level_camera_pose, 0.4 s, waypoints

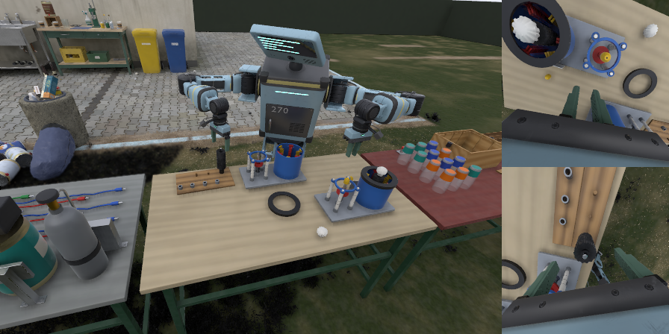R -130 637 1050, -1 100 0, -67 0 74, 103. L 480 560 889, 0 100 0, -95 0 -33, 23. Base. Camera 833, 3 59 80, 100 -4 0
R467659512499600500433500574103 L620640472500600500405500467023 B500500500

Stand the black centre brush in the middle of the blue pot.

R468675513500600500432500574068
